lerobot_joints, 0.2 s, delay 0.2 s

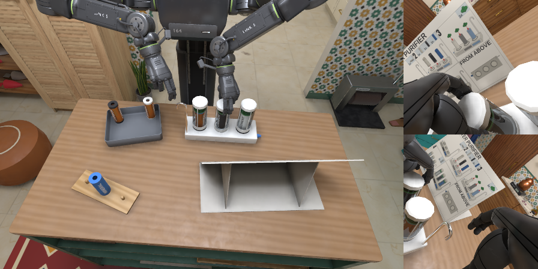R joints 111 45 -104 128 72 -58 56, 446 -62 248, 0 0 -100, 82 57 0, 70, tips 13 -2 105, 20 80 106, 6 80 106, -8 34 55, -18 33 50. L joints 126 29 -137 137 58 -70 131, 424 136 164, 0 0 -100, -94 -33 0, 49, tips 13 -10 105, 20 -71 105, 4 -71 105, -8 -33 53, -17 -33 48. Torso joints 741. Base. Camera 1013 84 775, -59 -3 -80, -6 100 2
{"right_j1.pos": 111.5, "right_j2.pos": 44.8, "right_j3.pos": -104.3, "right_j4.pos": 127.8, "right_j5.pos": 72.3, "right_j6.pos": -57.9, "right_j7.pos": 56.1, "right_grip.pos": 87, "right_thumb_x.pos": 12.7, "right_thumb_y.pos": -2.2, "right_thumb_z.pos": 104.7, "right_index_x.pos": 20.4, "right_index_y.pos": 80.2, "right_index_z.pos": 105.7, "right_middle_x.pos": 5.6, "right_middle_y.pos": 80.4, "right_middle_z.pos": 105.5, "right_ring_x.pos": -8.4, "right_ring_y.pos": 34.0, "right_ring_z.pos": 55.5, "right_little_x.pos": -17.9, "right_little_y.pos": 32.8, "right_little_z.pos": 50.0, "left_j1.pos": 126.2, "left_j2.pos": 29.0, "left_j3.pos": -137.1, "left_j4.pos": 136.6, "left_j5.pos": 58.3, "left_j6.pos": -69.6, "left_j7.pos": 131.1, "left_grip.pos": 61, "left_thumb_x.pos": 12.7, "left_thumb_y.pos": -9.6, "left_thumb_z.pos": 104.6, "left_index_x.pos": 20.1, "left_index_y.pos": -70.9, "left_index_z.pos": 105.2, "left_middle_x.pos": 4.5, "left_middle_y.pos": -71.4, "left_middle_z.pos": 104.9, "left_ring_x.pos": -8.0, "left_ring_y.pos": -33.5, "left_ring_z.pos": 52.7, "left_little_x.pos": -17.4, "left_little_y.pos": -32.9, "left_little_z.pos": 47.7, "t1.pos": 740.9, "forward.pos": 0.0, "left.pos": 0.0, "turn_left.pos": 0.0}

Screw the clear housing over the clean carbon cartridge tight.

{"right_j1.pos": 111.5, "right_j2.pos": 45.0, "right_j3.pos": -104.3, "right_j4.pos": 127.8, "right_j5.pos": 72.4, "right_j6.pos": -57.8, "right_j7.pos": 55.9, "right_grip.pos": 87, "right_thumb_x.pos": 12.9, "right_thumb_y.pos": -2.8, "right_thumb_z.pos": 104.6, "right_index_x.pos": 20.3, "right_index_y.pos": 80.4, "right_index_z.pos": 105.7, "right_middle_x.pos": 5.6, "right_middle_y.pos": 80.2, "right_middle_z.pos": 105.5, "right_ring_x.pos": -8.4, "right_ring_y.pos": 34.0, "right_ring_z.pos": 55.6, "right_little_x.pos": -17.7, "right_little_y.pos": 32.9, "right_little_z.pos": 50.1, "left_j1.pos": 122.2, "left_j2.pos": 53.4, "left_j3.pos": -135.5, "left_j4.pos": 134.9, "left_j5.pos": 54.9, "left_j6.pos": -39.7, "left_j7.pos": 61.8, "left_grip.pos": 42, "left_thumb_x.pos": 16.9, "left_thumb_y.pos": -52.2, "left_thumb_z.pos": 89.4, "left_index_x.pos": 18.1, "left_index_y.pos": -47.2, "left_index_z.pos": 101.2, "left_middle_x.pos": 4.7, "left_middle_y.pos": -47.6, "left_middle_z.pos": 98.8, "left_ring_x.pos": -8.1, "left_ring_y.pos": -33.5, "left_ring_z.pos": 50.7, "left_little_x.pos": -17.4, "left_little_y.pos": -32.9, "left_little_z.pos": 45.7, "t1.pos": 740.5, "forward.pos": 0.0, "left.pos": 0.0, "turn_left.pos": 0.0}
